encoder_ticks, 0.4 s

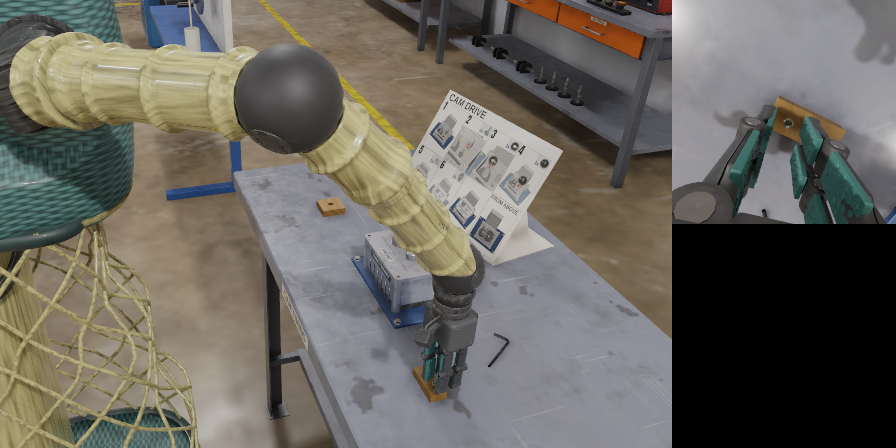R joints 113 52 23 97 -77 -41 17, 687 -486 906, 0 0 -100, -25 97 0, 26. Torso joints 845. Base. Camera 260 -1306 1757, 22 83 -52, 97 -25 3
3335,2636,2310,3153,1174,1576,2237,26,845,0,0,2048

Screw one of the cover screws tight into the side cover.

3333,2635,2309,3153,1173,1580,2238,26,845,0,0,2048
